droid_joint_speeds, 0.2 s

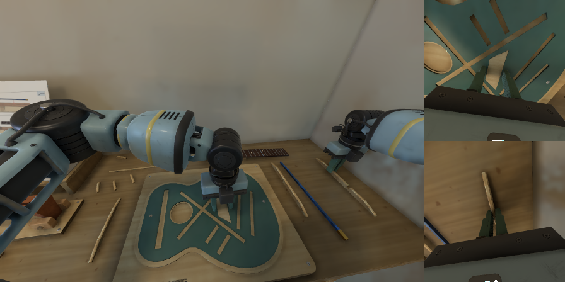R joints 126 29 -116 39 -68 81 -9, 676 -383 2, 0 1 -100, 26 -96 -1, 7. L joints 128 18 -100 105 97 -80 -77, 444 24 18, 0 -2 -100, 30 -95 2, 37. Torso joints 388. Base. Camera 208 15 410, 81 14 -57, 17 -99 0

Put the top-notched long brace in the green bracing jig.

[0.00, 0.00, 0.00, 0.00, 0.00, 0.00, 0.00, 1.00, 0.00, 0.00, 0.00, 0.00, 0.00, 0.00, 0.00, 0.63, 0.000, 0.000, 0.000, 0.00]
